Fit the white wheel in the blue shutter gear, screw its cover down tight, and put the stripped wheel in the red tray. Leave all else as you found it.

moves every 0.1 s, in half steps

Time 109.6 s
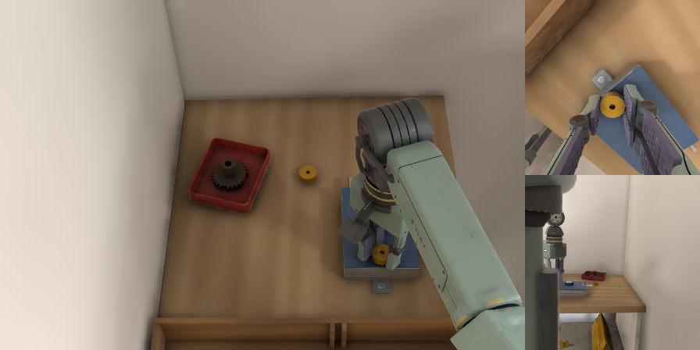C551 R526734399500600500427500568025e561683316

hold
hold
R502500500500526500500
R502500500500574500500
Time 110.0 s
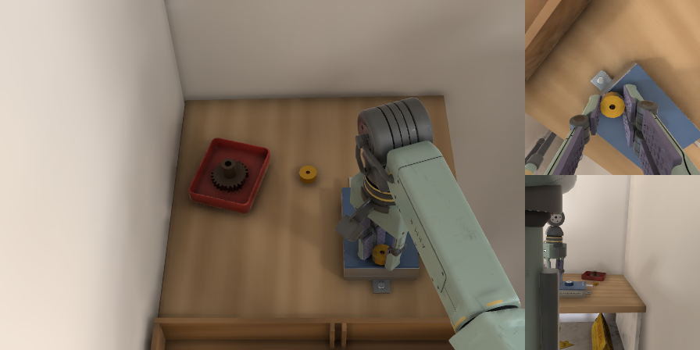C551 R526734399500600500437500577025e560684316

R502500500500610500500
R502500500500622500500
R502500500500624500500e484532501
R502500500500626500500e494514500
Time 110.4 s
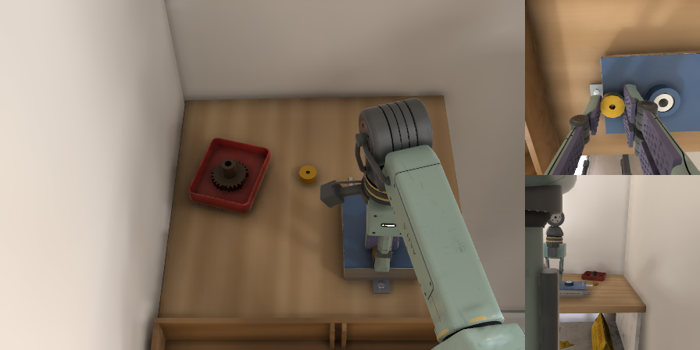C551 R526734399500600500519500598025e556693316

R502500500500626500500e498504500
R502500500500624500500e504492500
R502500500500626498500e502498498
R500500500500624498500e500500500
